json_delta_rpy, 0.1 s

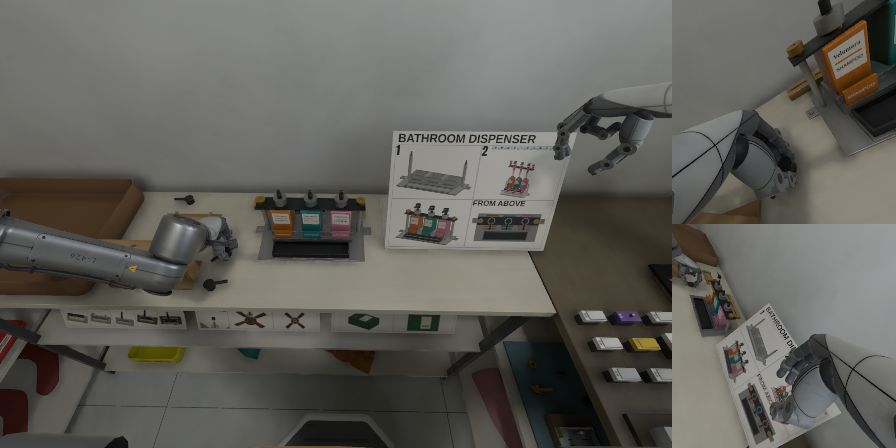R 549 -415 327, 0 0 -100, 82 57 0, 36, tips 14 24 134, 26 77 136, 7 77 135, -11 43 71. L 557 297 13, 0 0 -100, -99 -16 0, 15, tips 16 -33 134, 26 -63 136, 7 -65 135, -11 -44 64. Base. Head 1 51. Camera 131 1 652, 63 1 -78, 2 -100 0

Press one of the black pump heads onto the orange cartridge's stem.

{"left": {"position": {"x": 0.8, "y": -0.2, "z": 8.6}, "rotation": {"roll": 0.0, "pitch": 0.0, "yaw": 1.0}, "grip": 0.00, "ring": {"ring_x": 0.0, "ring_y": -0.3, "ring_z": -1.0}}}
